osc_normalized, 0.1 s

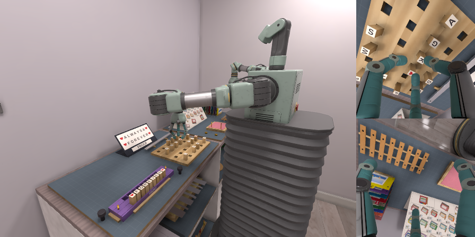R 471 -643 279, 0 0 -100, 0 100 0, 142, tips 0 -82 147, 71 41 147, -71 41 147. L 471 164 109, 0 1 -100, 33 94 1, 36, tips 0 26 147, 23 -13 146, -23 -13 147. Base. Camera -131 872 492, 62 -73 -28, -77 -64 -2

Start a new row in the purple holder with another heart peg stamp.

[0.000, 0.000, 0.000, 0.000, 0.000, 0.000, -1.00, 0.000, 0.000, 0.000, 0.000, 0.000, 0.000, 0.000, 0.000, 0.000, 0.029, -0.053, -0.041, -0.005, -0.004, 0.142, 0.48, 0.000, 0.000, 0.000, 0.000, 0.000, 0.000, 0.000, 0.000, 0.000, 0.000, 0.000, 0.000]
